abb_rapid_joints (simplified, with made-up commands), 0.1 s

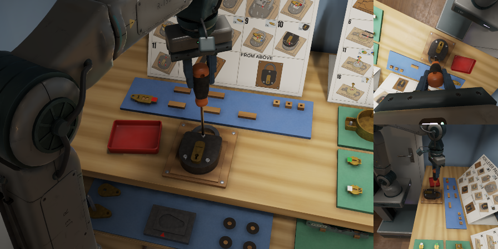R joints 9 4 -6 96 0 80 -44, 461 -110 1065, 0 0 -100, -47 88 -1, 31. Torso joints 384. Camera -93 -257 1584, 63 21 -75, 25 -97 -6
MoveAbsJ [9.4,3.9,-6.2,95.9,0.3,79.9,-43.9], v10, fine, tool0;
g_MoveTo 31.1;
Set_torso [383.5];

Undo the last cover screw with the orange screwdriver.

MoveAbsJ [10.4,3.8,-4.8,96.4,0.2,80.0,-75.6], v60, fine, tool0;
g_MoveTo 0.1;
